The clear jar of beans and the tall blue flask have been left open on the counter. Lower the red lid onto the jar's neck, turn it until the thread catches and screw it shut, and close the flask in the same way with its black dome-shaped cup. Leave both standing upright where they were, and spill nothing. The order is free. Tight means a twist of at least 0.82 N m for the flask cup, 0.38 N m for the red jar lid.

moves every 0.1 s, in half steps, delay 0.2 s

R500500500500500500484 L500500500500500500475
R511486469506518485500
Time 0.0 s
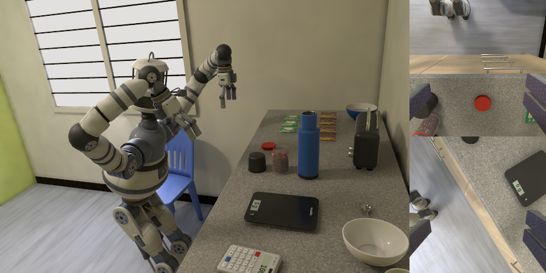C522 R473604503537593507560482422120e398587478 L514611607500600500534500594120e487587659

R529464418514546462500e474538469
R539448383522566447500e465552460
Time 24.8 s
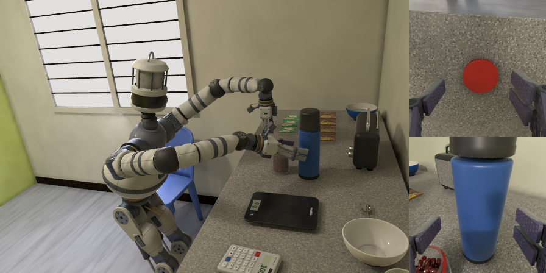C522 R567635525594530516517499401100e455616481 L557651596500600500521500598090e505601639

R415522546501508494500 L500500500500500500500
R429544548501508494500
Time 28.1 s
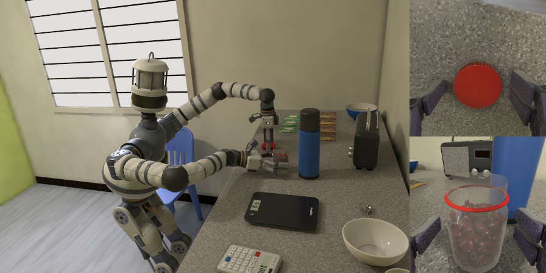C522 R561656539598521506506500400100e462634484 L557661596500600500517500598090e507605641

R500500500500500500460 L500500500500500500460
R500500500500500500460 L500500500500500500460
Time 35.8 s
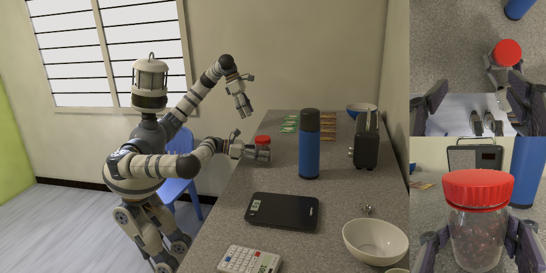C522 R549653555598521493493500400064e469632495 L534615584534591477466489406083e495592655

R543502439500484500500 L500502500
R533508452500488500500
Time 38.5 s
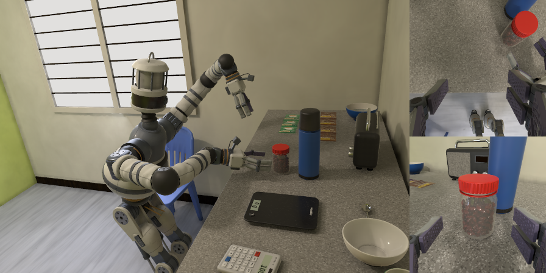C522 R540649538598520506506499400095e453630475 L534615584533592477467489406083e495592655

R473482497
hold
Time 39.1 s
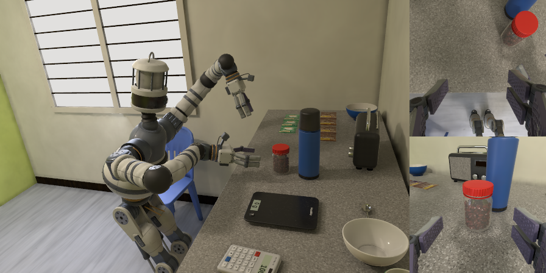C522 R534645537598520506506499400095e449627473 L534615584533592477467489406083e495592655

hold
hold
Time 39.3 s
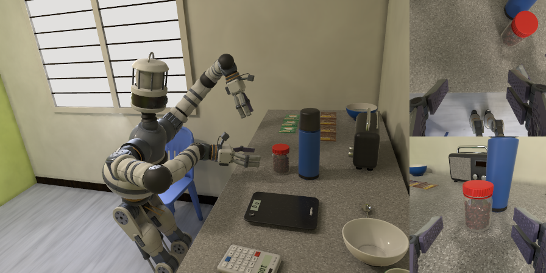C522 R534645537598520506506499400095e450627473 L534615584533592477467489406083e495592655

hold
hold
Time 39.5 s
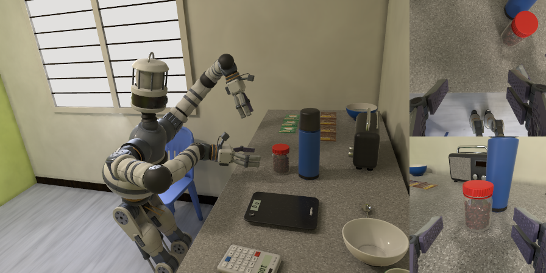C522 R534645537598520506506499400095e450627473 L534615584533592477467489406083e495592655

hold
hold
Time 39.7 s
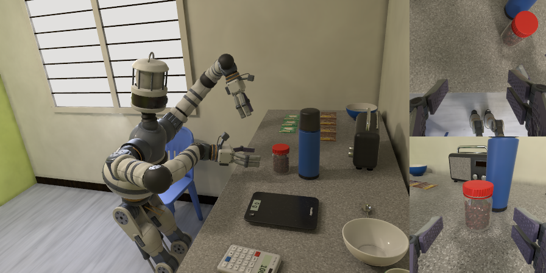C522 R534645537598520506506499400095e450627473 L534615584533592477467489406083e495592655

done
